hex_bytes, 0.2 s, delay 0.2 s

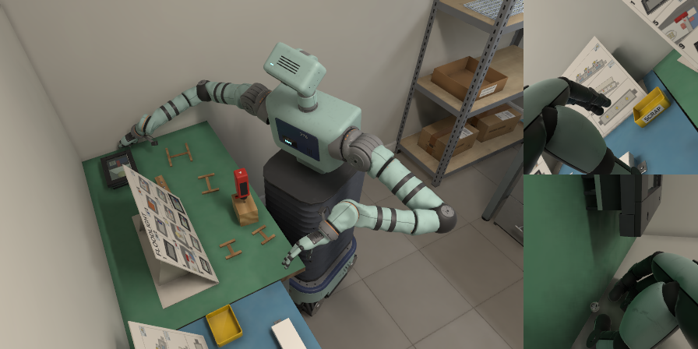R -657 1153 1351, -31 77 56, -87 0 -49, 9, tips 14 24 90, 15 55 92, 5 37 62. L 65 1017 637, -38 89 -24, 74 45 50, 81, tips 13 10 103, 18 -89 104, 3 -89 105. Base. Camera 1165, -3 71 70, 100 4 0

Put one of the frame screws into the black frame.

81C8058347FA7F7805E2A800800800800800800800800800800800800800800800000800800800800800800800800800800800800
